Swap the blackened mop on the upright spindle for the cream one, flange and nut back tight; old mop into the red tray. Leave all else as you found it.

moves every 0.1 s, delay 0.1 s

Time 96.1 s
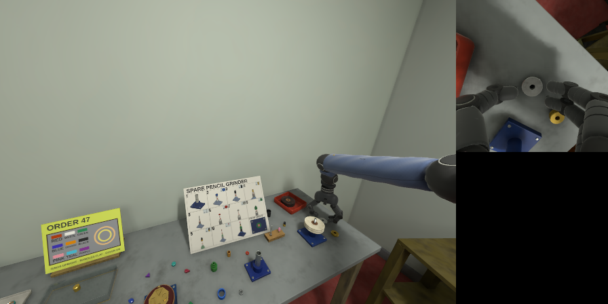C520 R639672433506600496582493443047t500465659i515534660m485533660e640548332

R499509499
R499504499
R500502499
R500502499499500499500
hold
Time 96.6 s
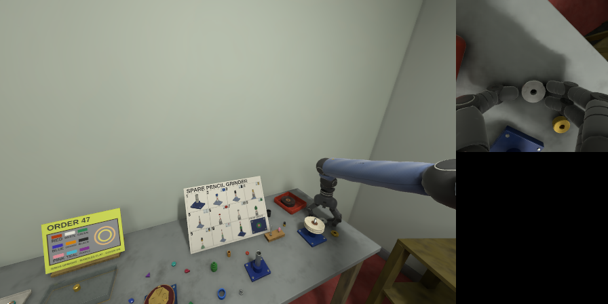C520 R639676434506600496582493443046t500465658i515534660m485533660e640551333

Rt500499502
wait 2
Rt500498503
R500501498t500504502i500496500m500496500
Rt500505501i500495500m500495500
Rt500506501i500495500m500495500
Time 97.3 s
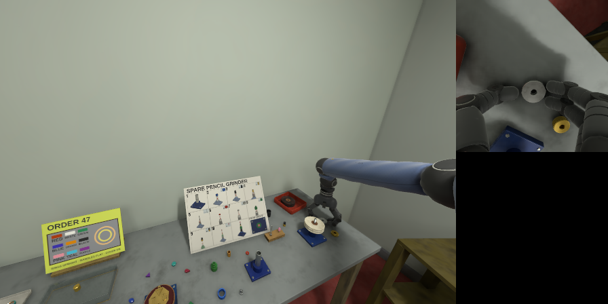C520 R639676434506600496582493443045t500466658i515533660m485533660e640551333

Ri500495500m500495500
Rt500503501i500495500m500495500
Rt500502501i500495500m500495500
Rt500498501i500499500m500499500
Rt500501499i500498499m500498499
Rt500505498i500496498m500496498
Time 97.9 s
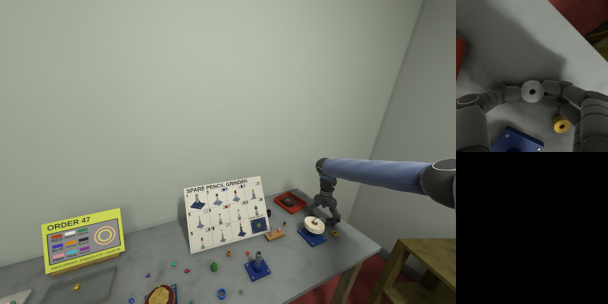C520 R639676434506600496582493443033t500470658i515526661m485526661e640551334

Rt500508497i500494497m500494497
Rt500507498
R500500498t500509498i500493497m500493497
R500498498t500508498
R500492498
R499485499
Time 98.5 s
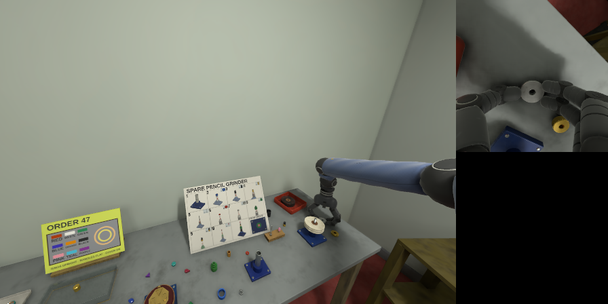C520 R639676433506600496582492443033t500471658i515526660m485526660e639551333

R498472499500501500500
R496461497500502500500
R495453495500505500500
R491448493500507500500e500473494
R484452487500508501500e505474490
